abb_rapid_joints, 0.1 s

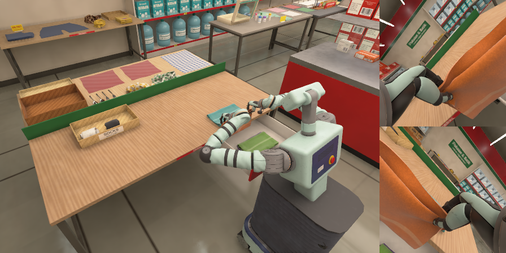R joints 88 52 -51 129 85 -128 126, 544 -91 915, 26 0 -97, 97 0 26, 4, tips 14 28 105, 19 44 106, 3 45 105. L joints 79 57 -41 131 84 -125 117, 546 131 915, 25 0 -97, -97 1 -25, 5, tips 14 -26 105, 18 -42 105, 3 -44 105. Torso joints 111. Base. Camera -219 959 1814, 62 -45 -64, -59 -81 0
T_ROB_R: MoveAbsJ [87.9,52.4,-50.7,128.6,85.1,-127.8,126.1], vmax, fine, tool0;
T_ROB_R: g_MoveTo 4.1;
T_ROB_R: Set_thumb [14.0,27.9,104.7];
T_ROB_R: Set_index [18.6,43.9,105.9];
T_ROB_R: Set_middle [3.1,45.3,105.4];
T_ROB_L: MoveAbsJ [79.4,56.8,-41.3,130.9,83.7,-125.3,117.0], vmax, fine, tool0;
T_ROB_L: g_MoveTo 4.6;
T_ROB_L: Set_thumb [13.7,-25.7,104.8];
T_ROB_L: Set_index [18.4,-42.0,105.5];
T_ROB_L: Set_middle [3.1,-43.8,105.2];
Set_torso [111.4];
Set_base [0.0,0.0,0.0];

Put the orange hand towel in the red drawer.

T_ROB_R: MoveAbsJ [84.3,57.7,-47.6,131.3,84.2,-124.2,121.9], vmax, fine, tool0;
T_ROB_R: g_MoveTo 0.0;
T_ROB_R: Set_thumb [15.4,51.2,95.0];
T_ROB_R: Set_index [15.9,28.1,98.6];
T_ROB_R: Set_middle [3.8,37.2,101.1];
T_ROB_L: MoveAbsJ [83.4,52.0,-45.5,129.5,85.2,-130.0,123.1], vmax, fine, tool0;
T_ROB_L: g_MoveTo 0.0;
T_ROB_L: Set_thumb [14.9,-51.5,94.8];
T_ROB_L: Set_index [15.6,-25.7,97.4];
T_ROB_L: Set_middle [3.9,-36.0,101.2];
